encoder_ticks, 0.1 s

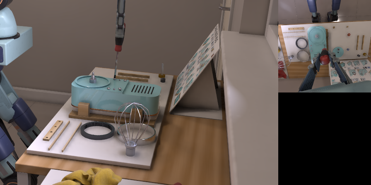R joints -8 15 -15 104 5 62 -19, 473 -36 1024, -1 1 -100, -18 98 1, 31. Torso joints 329. Base. Camera 685 -1514 1366, -8 93 -35, 99 11 6
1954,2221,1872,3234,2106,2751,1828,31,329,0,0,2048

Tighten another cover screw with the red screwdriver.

1939,2226,1852,3237,2109,2744,1960,22,328,0,0,2048
